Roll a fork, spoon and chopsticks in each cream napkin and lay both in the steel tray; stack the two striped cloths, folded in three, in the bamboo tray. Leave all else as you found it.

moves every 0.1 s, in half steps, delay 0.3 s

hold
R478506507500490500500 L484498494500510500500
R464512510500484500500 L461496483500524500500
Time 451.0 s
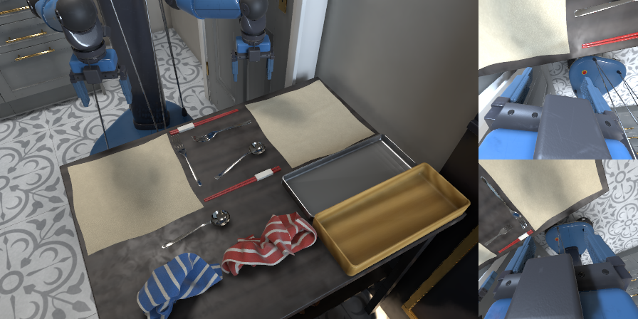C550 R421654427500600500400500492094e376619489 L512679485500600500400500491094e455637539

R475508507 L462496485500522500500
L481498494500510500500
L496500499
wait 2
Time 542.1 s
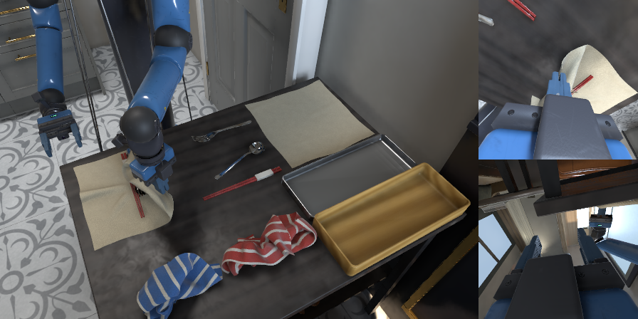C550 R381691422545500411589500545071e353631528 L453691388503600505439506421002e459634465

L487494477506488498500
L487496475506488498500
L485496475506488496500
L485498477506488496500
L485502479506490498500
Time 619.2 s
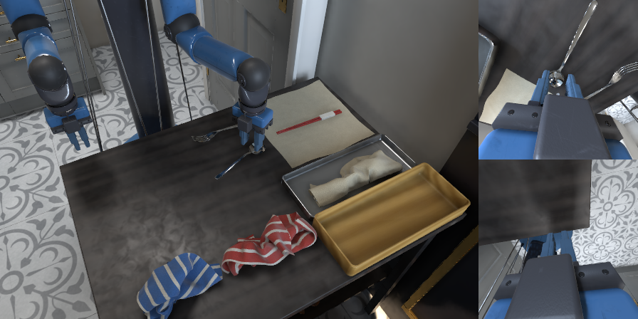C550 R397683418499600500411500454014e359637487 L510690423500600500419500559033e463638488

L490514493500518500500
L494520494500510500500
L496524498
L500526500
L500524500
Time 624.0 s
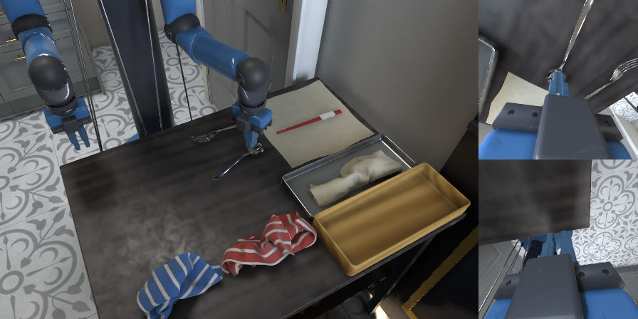C550 R397683418499600500411500454014e359637487 L510689423500600500421500561000e463638487

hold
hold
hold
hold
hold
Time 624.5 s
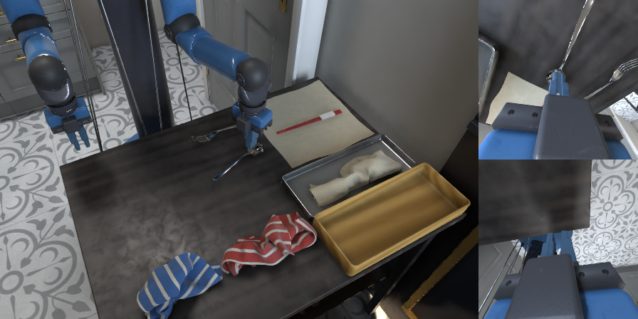C550 R397683418499600500411500454014e359637487 L510689423500600500421500561000e463638487

L492506494500512500515
L481514491500524500530
L479518489500526500500
L483518489500524500500
L488516493500516500500
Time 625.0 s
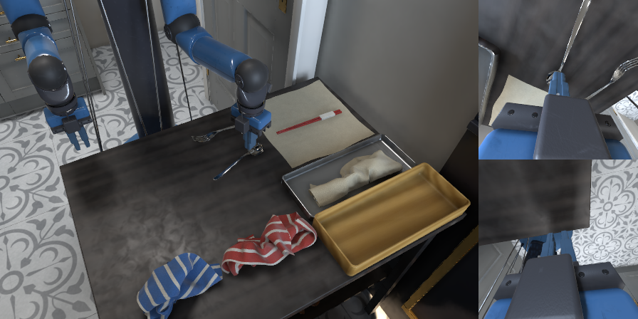C550 R397683418499600500411500454014e359637487 L509690422500600500425500566000e463638487

L494516496500508500500
L498518500
L498516500
L498516500
L498516500
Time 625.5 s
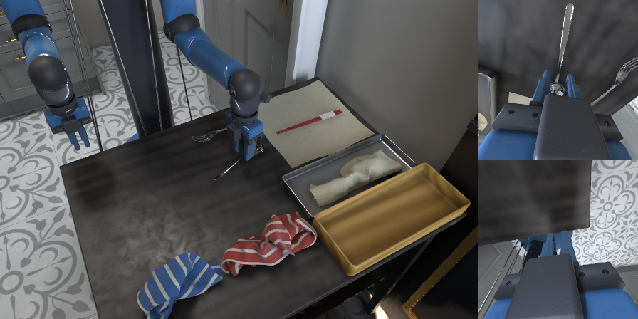C550 R397683418499600500411500454014e359637487 L506695420500600500436500577030e463638488

L500516500
L500514500
L500508500
hold
hold
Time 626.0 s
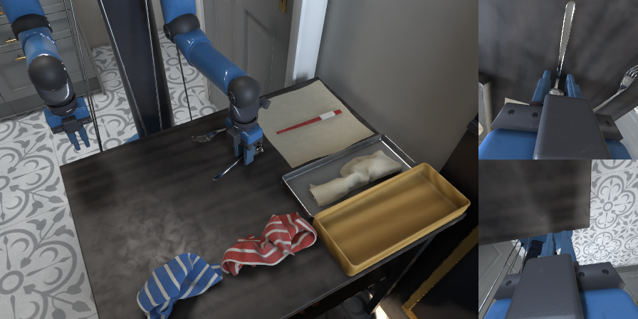C550 R397683418500600500411500454014e359637487 L505700420500600500436500577030e463638488

L500500500
hold
hold
L500500500500500500493
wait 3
L500498500500502500493
hold
L500500500500500500493
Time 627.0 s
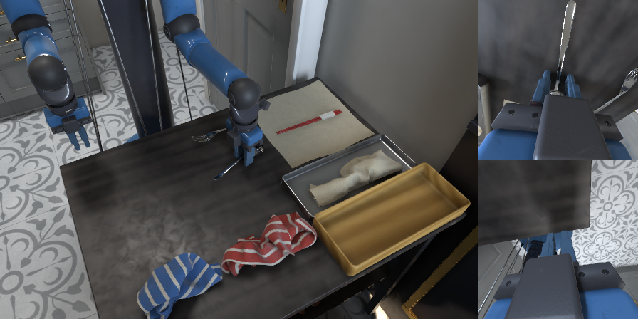C550 R397683418499600500411500454014e359637487 L505701420500600500436500577025e463638488

hold
L500500500500500500497
hold
L500500500500500500497
hold
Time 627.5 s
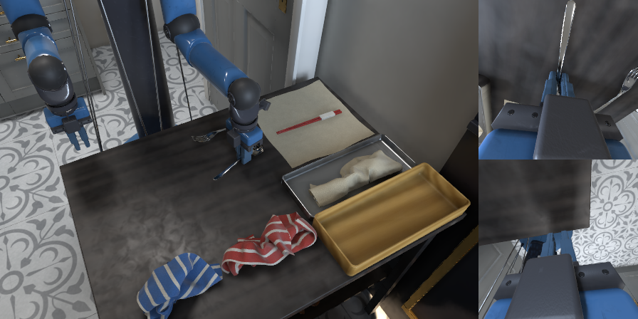C550 R397683418499600500411500454014e359637487 L505701420500600500437500577011e463638488

hold
L500500500500500500504
hold
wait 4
L498496500
L498492500
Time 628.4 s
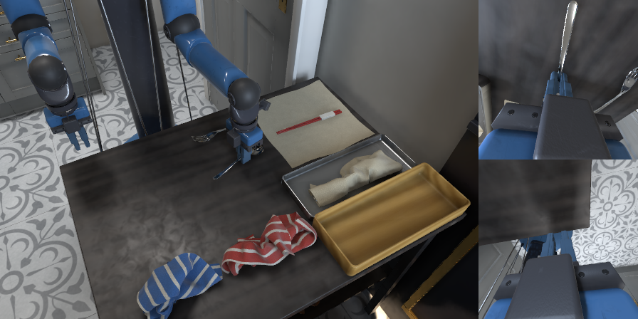C550 R397683418499600500411500454014e359637487 L505701420500600500437500577005e463638488

L500490500
L500490500
L500488502
L500484502
L502478502
L504472502
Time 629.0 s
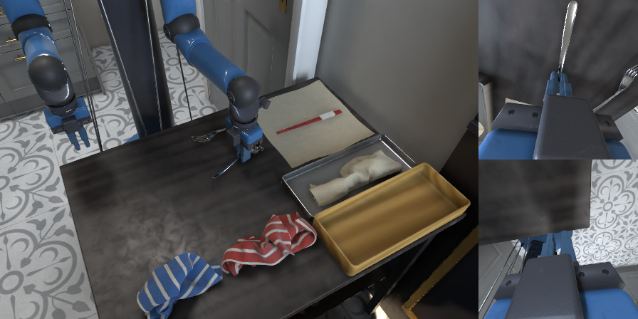C550 R397683418499600500411500454014e359637487 L505699420500600500437500577005e463638488

L506470502500496500500
L508470504500492500500
L512478507500484500500
L517486511500476500500
L519492513500470500500
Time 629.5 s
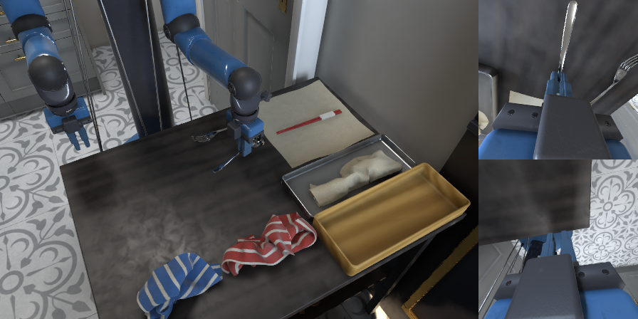C550 R397683418499600500411500454014e359637487 L506693421500600500436500577005e463638488

L521496513500466500500
L523496513500466500500
L523496515502466500500
L523496515502466500500
L523498513500466500500
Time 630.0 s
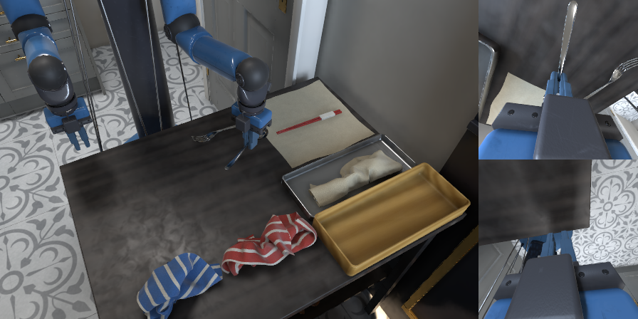C550 R397683418499600500411500454014e359637487 L510689423500600500422500562005e463638487

L523498513500466500500
L523496515500466500500
L521496515500466498500
L521496513500466498500
L523498515500466500500
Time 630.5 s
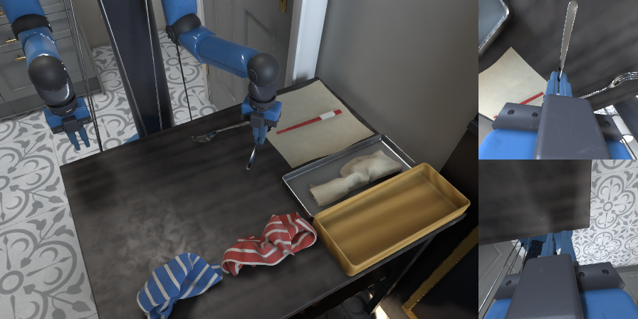C550 R397683418500600500411500454014e359637487 L517688427500600500405500530005e464638486

L523498515500466500500
L521496513500466500500
L521496513500466500500
L523496515500466500500
L523496513500466500500
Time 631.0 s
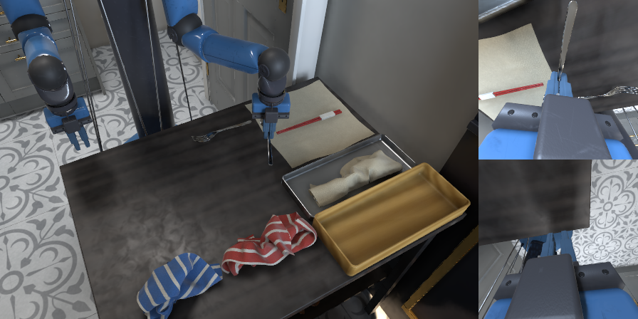C550 R397683418500600500411500454014e359637487 L522688431500600500400500501005e465637486

L523496513500466500500
L523496515502464500500
L521498515502466500500
L519498513500468500500
L512498507500480500500
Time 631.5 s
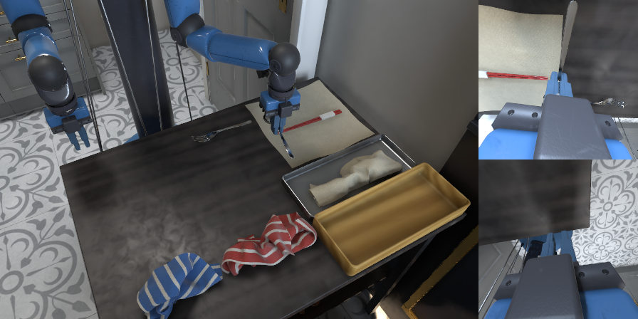C550 R397683418500600500411500454014e359637487 L529687435500600500406500465005e467637485

hold
hold
hold
L508500506500486500500
L519500511500470500500
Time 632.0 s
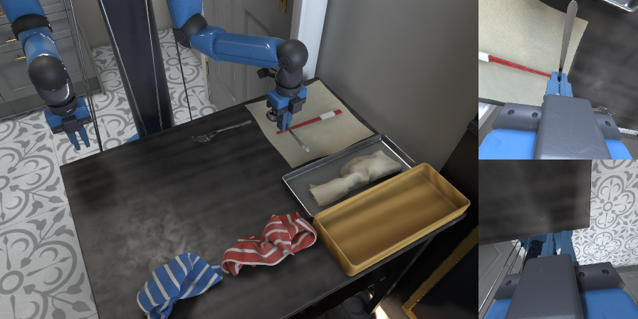C550 R397683418499600500411500454014e359637487 L533686437500600500416500445005e469637484

L523502513500466500500
L521502513500466500500
L521502513500464500500
L521502513500464498500
L521502513500466498500
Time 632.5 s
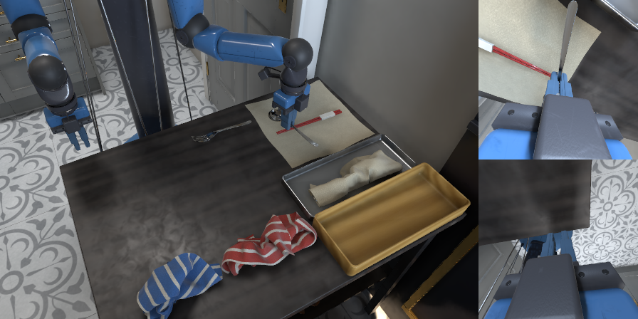C550 R397683418499600500411500454014e359637487 L537687440499600500429500429005e471637483

L521502513500466500500
L521504513500466500500
L521504513500466500500
L521502513500466500500
L521502513500466500500
